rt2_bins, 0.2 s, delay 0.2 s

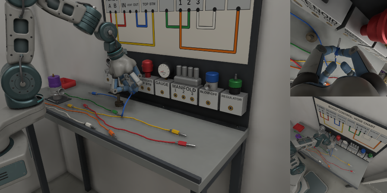R 603 6 95, 35 -6 -94, -6 -100 5, 24, tips 0 -23 161, 9 0 155, 0 20 124, -21 0 124. Base. Camera 60 -771 431, 57 74 -36, 78 -63 -5

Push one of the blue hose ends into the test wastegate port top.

0 128 129 128 127 132 107 241 128 128 128 128 128 128 128 128 128 128 128 128 128 128 128
